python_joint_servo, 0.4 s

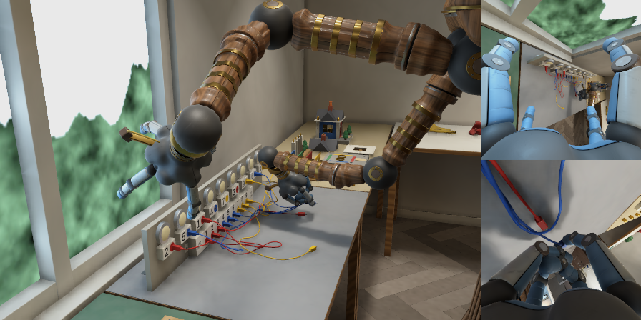R joints -21 26 34 74 -50 -116 114, 580 -382 55, -46 -45 -76, -55 -53 65, 0, tips 0 18 152, 18 1 179, 0 -24 109, -9 -1 176. L joints -5 103 112 104 -61 -114 57, 704 455 439, 61 -61 -51, 56 -13 82, 195, tips 0 110 179, 110 0 179, 0 -110 179, -110 0 179. Torso joints 424. Base. Camera 186 1275 747, 37 -88 -29, -93 -38 -3
right.servo_j([-0.362, 0.446, 0.586, 1.296, -0.874, -2.023, 1.989])
right.gripper.move(0.000)
right.move_thumb(0.000, 0.018, 0.152)
right.move_index(0.018, 0.001, 0.179)
right.move_middle(0.000, -0.024, 0.109)
right.move_ring(-0.009, -0.001, 0.176)
left.servo_j([-0.083, 1.797, 1.947, 1.820, -1.067, -1.985, 1.000])
left.gripper.move(0.195)
left.move_thumb(0.000, 0.110, 0.179)
left.move_index(0.110, 0.000, 0.179)
left.move_middle(0.000, -0.110, 0.179)
left.move_ring(-0.110, 0.000, 0.179)
torso.move(0.424)
base.move(0.000, 0.000, 0.000)

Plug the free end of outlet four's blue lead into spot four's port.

right.servo_j([-0.421, 0.450, 0.636, 1.329, -0.916, -2.015, 1.933])
right.move_thumb(0.000, 0.023, 0.148)
right.move_index(-0.001, 0.000, 0.169)
right.move_middle(0.000, -0.026, 0.114)
right.move_ring(0.008, 0.000, 0.164)
